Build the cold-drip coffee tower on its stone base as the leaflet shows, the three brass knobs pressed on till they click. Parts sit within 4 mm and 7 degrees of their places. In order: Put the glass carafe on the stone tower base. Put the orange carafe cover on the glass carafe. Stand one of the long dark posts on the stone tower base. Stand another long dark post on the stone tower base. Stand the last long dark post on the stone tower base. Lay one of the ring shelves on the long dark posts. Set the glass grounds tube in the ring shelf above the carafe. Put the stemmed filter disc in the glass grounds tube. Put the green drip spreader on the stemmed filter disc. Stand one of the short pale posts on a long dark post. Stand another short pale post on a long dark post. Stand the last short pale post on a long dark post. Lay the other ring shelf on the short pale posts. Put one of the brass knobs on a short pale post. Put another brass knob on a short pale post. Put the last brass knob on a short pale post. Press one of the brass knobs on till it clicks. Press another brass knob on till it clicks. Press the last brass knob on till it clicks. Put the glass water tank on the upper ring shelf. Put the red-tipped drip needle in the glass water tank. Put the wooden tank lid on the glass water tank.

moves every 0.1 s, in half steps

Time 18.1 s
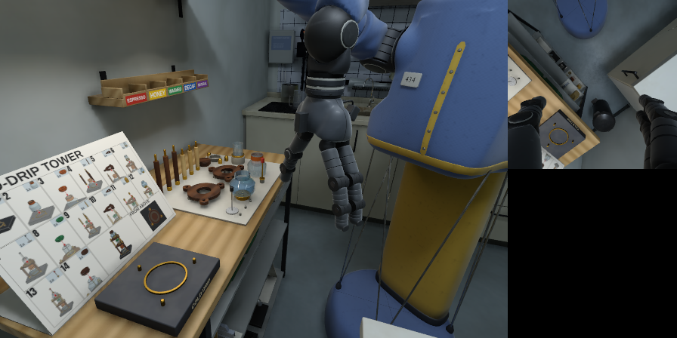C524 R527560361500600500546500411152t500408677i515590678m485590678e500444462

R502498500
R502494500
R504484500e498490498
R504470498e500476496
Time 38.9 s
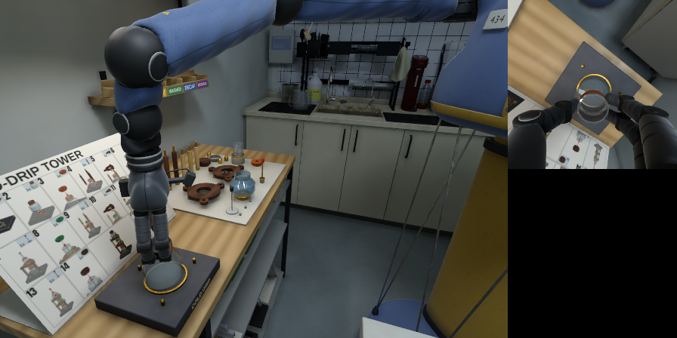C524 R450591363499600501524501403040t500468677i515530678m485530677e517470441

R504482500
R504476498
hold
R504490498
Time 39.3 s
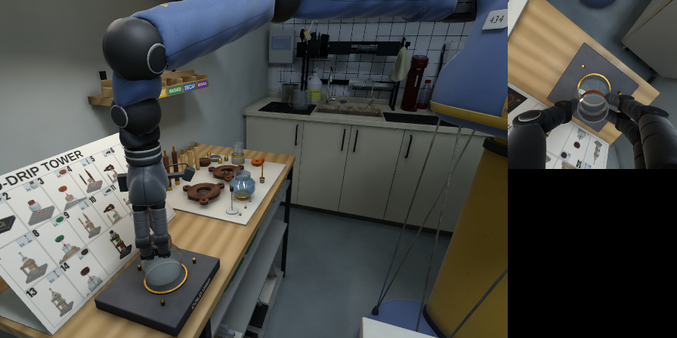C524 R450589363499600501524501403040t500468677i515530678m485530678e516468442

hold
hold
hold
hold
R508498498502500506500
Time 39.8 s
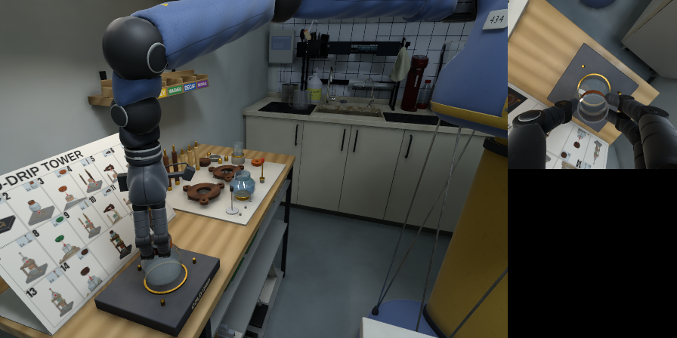C524 R450588363500600501524501403040t500468677i515530678m485530678e516468442

R514498497503500514500
R520496495503500520500
R520496495503500522500
R516496495501500518500
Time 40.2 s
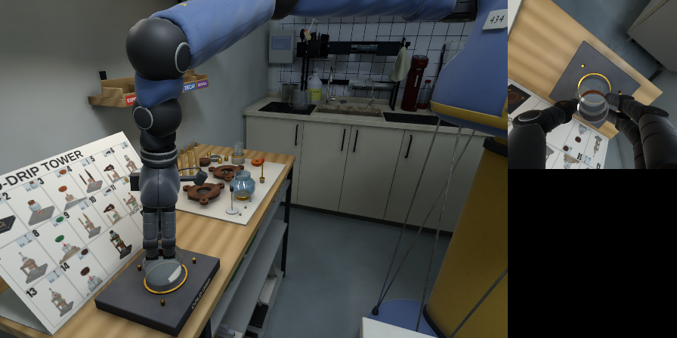C524 R452589362489599503524505403040t500468677i515530678m485530678e515466448

R512498497501500512500
R508498498
Re501500488
hold
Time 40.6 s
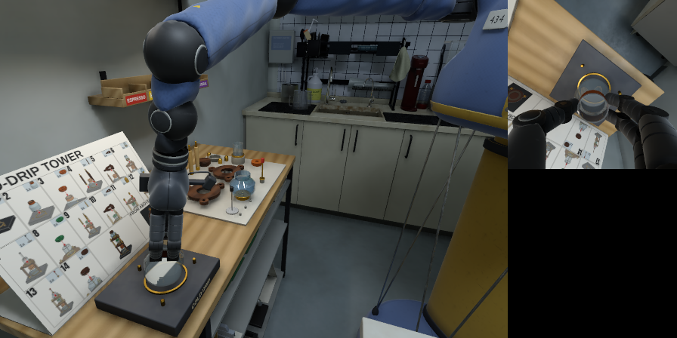C524 R454589362482598504523508403040t500468677i515530678m485530678e515465449

hold
hold
hold
hold
R500506500
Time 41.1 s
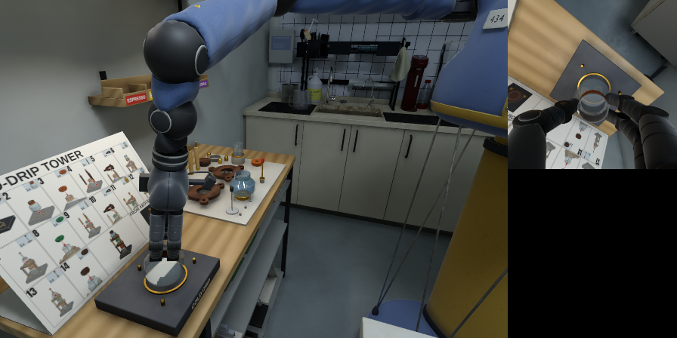C524 R454589362482598504523508403040t500468677i515530678m485530678e515464449

R500514500500498502500
R504512498
R506504498500500500500
R500502500498500494500
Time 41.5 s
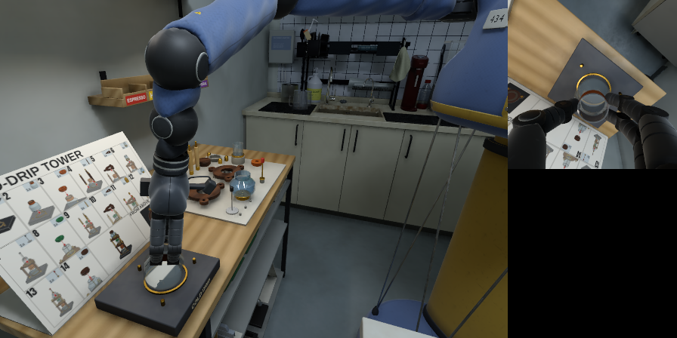C524 R454591361481598503524508403040t500468677i515530678m485530677e515466448

R492504502497500486500
R488506503495500484500
R490506503495500486500
R496502502496500492500
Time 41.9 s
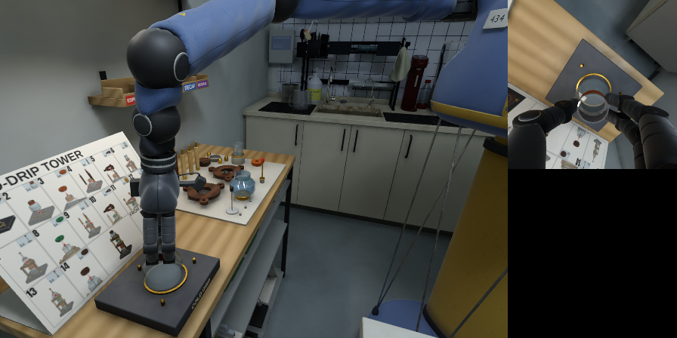C524 R452592362491600500524502403040t500468677i515530678m485529677e515468447

hold
R502504500
hold
hold
R502496500t500520494i500485496m500486496
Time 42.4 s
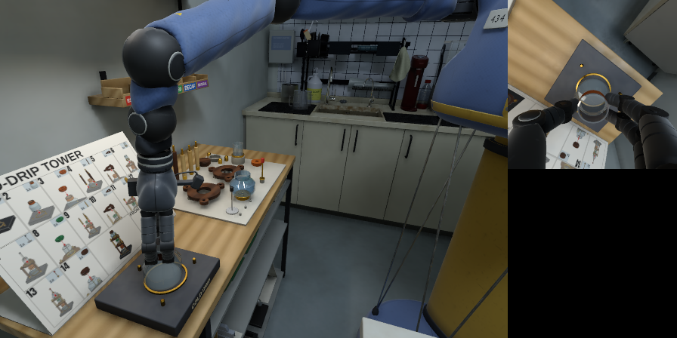C524 R451592362493600500524502403040t500468677i515530678m485530677e515469447

R502492500
R502492500
hold
R506494498
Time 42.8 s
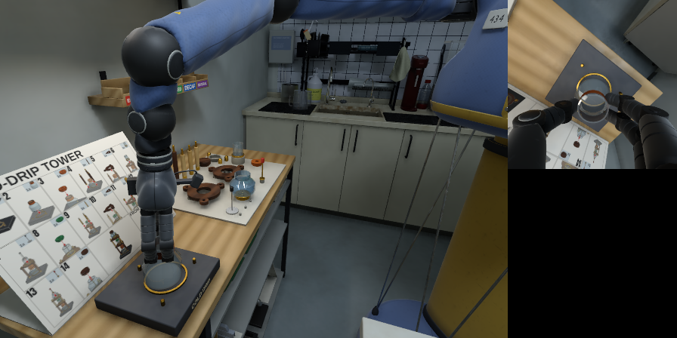C524 R451591363493600500524501403040t500468677i515530678m485530677e515468448

hold
R506502498
R504506498
R502506498
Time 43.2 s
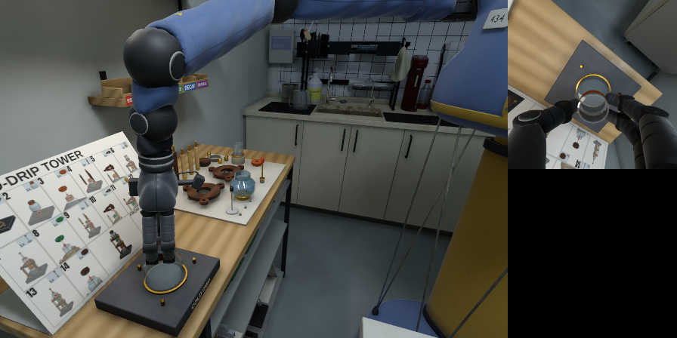C524 R452592362493600500524501403040t500468676i515531678m485530677e515469448

R502504500
hold
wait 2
R502496500
R502492500
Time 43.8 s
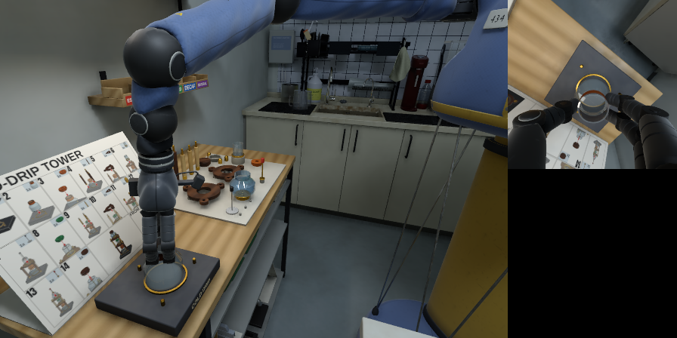C524 R452592362492600500524502403040t500468676i515531678m485530677e515469448

R504492500
hold
R506494498
hold
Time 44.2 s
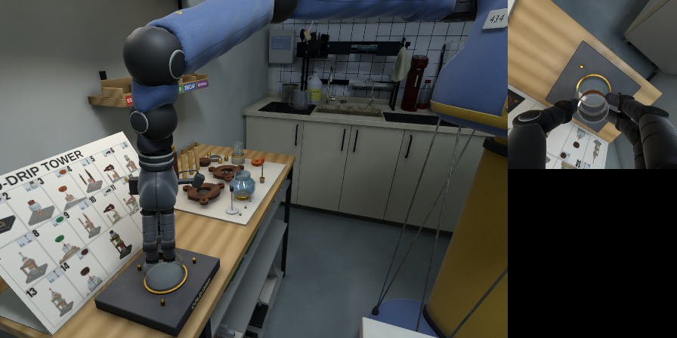C524 R452591363493600500524501403040t500468676i515531678m485530677e515468448

R504502498
R502508498
hold
hold
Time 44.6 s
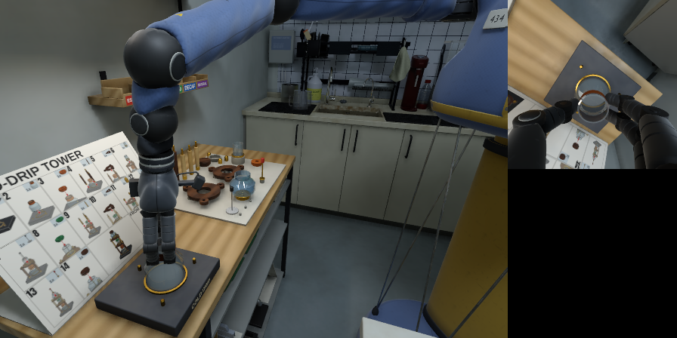C524 R452592362493600500524501403040t500468676i515531678m485530677e515469448

hold
R502494500
R504486500
R504480500
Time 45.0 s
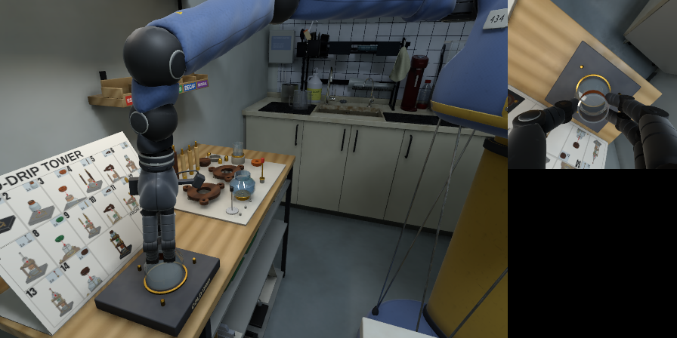C524 R452591362493600500524501403040t500468676i515531678m485530677e515469448

R504476498
hold
R502490498
hold
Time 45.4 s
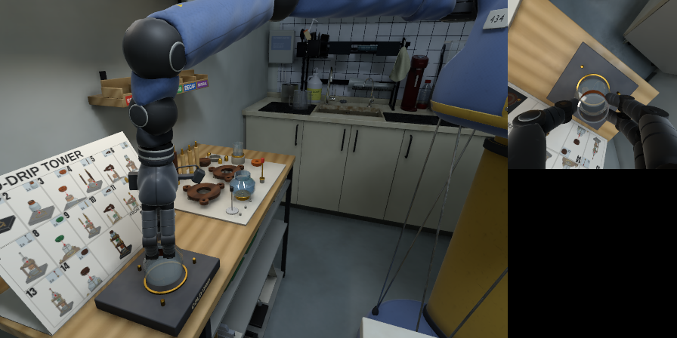C524 R452589362493600500524501403040t500468676i515531678m485530677e515467449

hold
hold
R506496498504500502500
R510496497508500502500
R512496493508500502500
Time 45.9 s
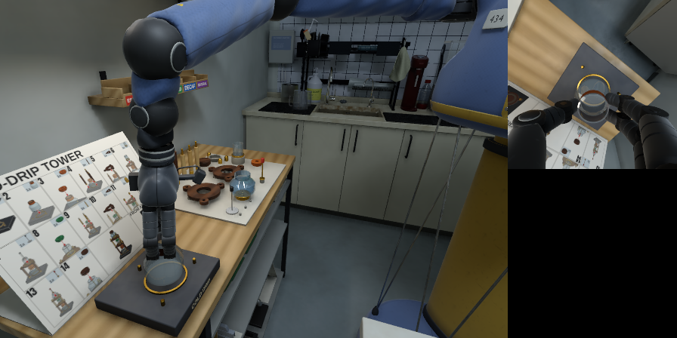C524 R453589362492600502524504403040t500468676i515531678m485530677e515467447

R508496492506500502500
R506496496504500502500
hold
hold
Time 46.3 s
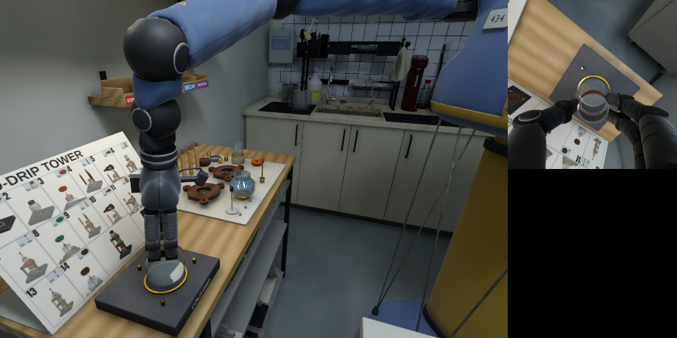C524 R454589362491599505524507403040t500468676i515531678m485530677e516466444

hold
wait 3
R504498496
hold
hold
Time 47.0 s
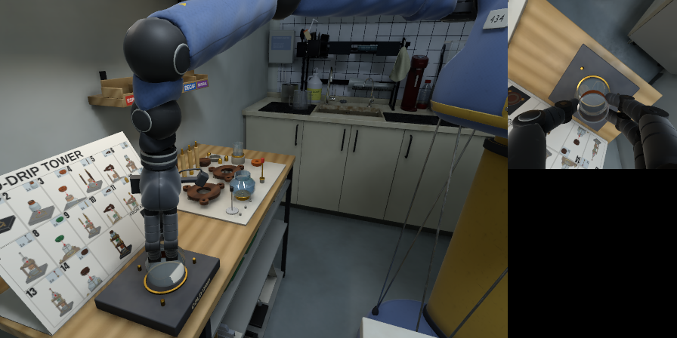C524 R454589361491599505524507403040t500468676i515531678m485530677e516467444

hold
R500504498
R500512498
R504512496
hold
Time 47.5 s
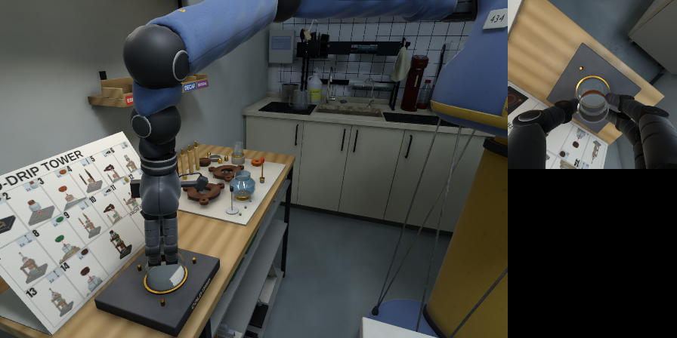C524 R454591361491599505524507403040t500468676i515531678m485530677e516468443

R500500500498500494500
R492502504495500488500
R488504503493500484500
R490502503495500486500
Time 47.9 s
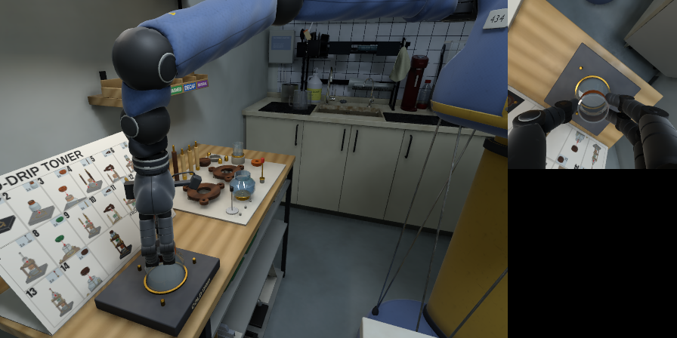C524 R452592362498600502525502403040t500468676i515531678m485530677e517471441

R496500502496500492500
hold
hold
hold
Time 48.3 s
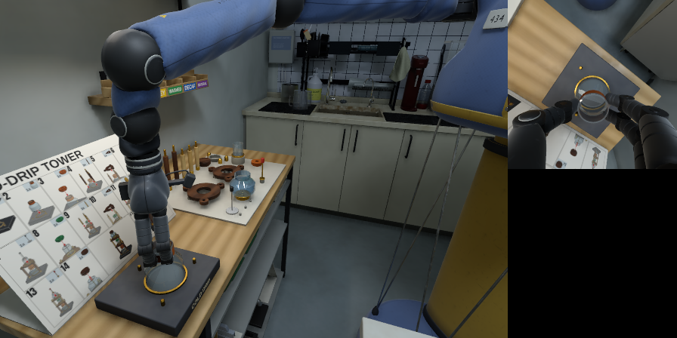C524 R451593362502600500525500403040t500468676i515531678m485530677e517472440

R502496498
hold
R502498498t500515496i500488497m500489498
Rt500505499i500496499m500496499
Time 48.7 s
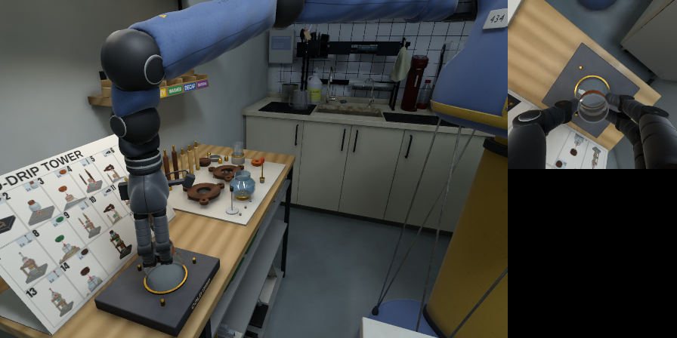C524 R451593362502600501525500403040t500468676i515531678m485530678e517472440

Rt500499500i500501500m500501500
Rt500498500i500502500m500502500
Rt500497500i500503500m500503500
Rt500496500i500504500m500504500
R504496500t500488500i500512500m500512500
R504496500t500486500i500514500m500515500
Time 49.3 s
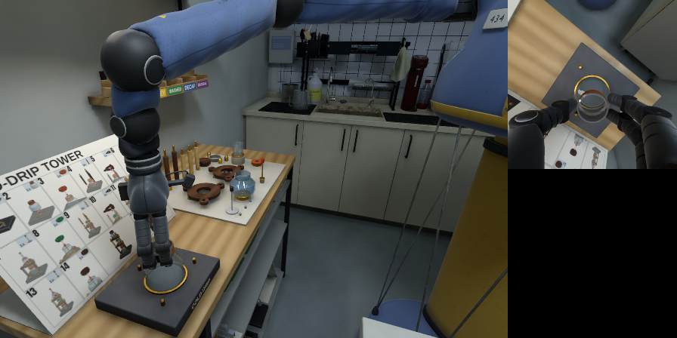C524 R451593362502600500525500403053t500461677i515537678m485536678e517472440

Rt500489500m500512500
Rt500495500
hold
hold
hold
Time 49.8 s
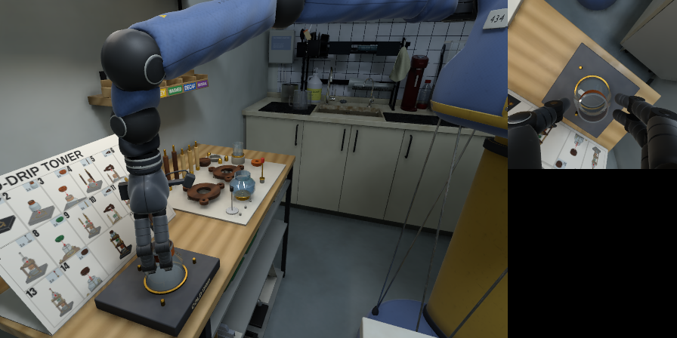C524 R451593362502600500525500403074t500451677i515548678m485547678e517472440

R504490500
R504478502
R507456514e493472514
R512446533
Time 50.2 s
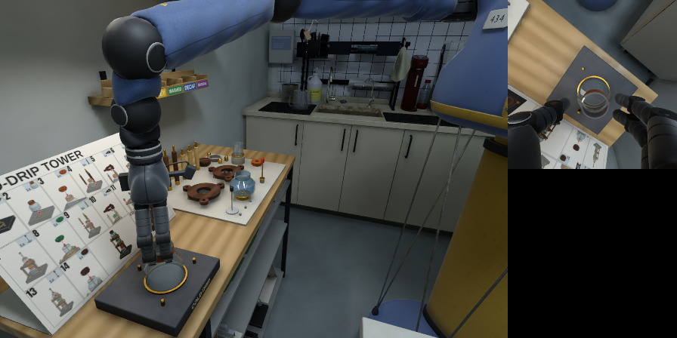C524 R452587364501600500525500403074t500451677i515548678m485547678e516468443

R522458565
R531484592
R534500608
R534500608e489492614
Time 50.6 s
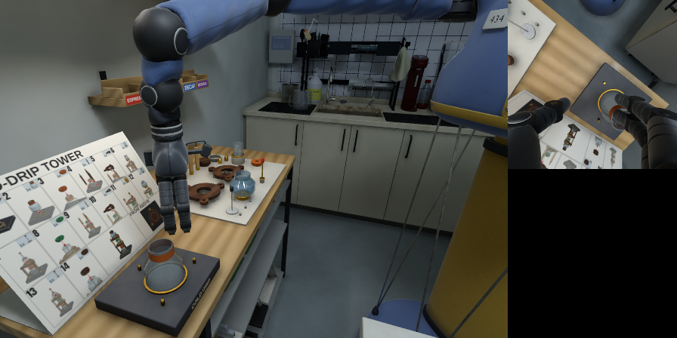C524 R457584383501600500525500403075t500451677i515548678m485548678e512463466

R534500606
R536498604
R536500606
R534500606e508494605
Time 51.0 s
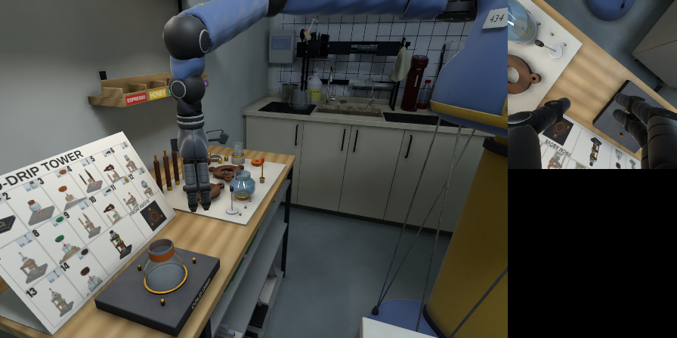C524 R464584402501600500525500403075t500451677i515548678m485548678e512461491

R534502608502502500500
R534500606
R532498606
R534500604
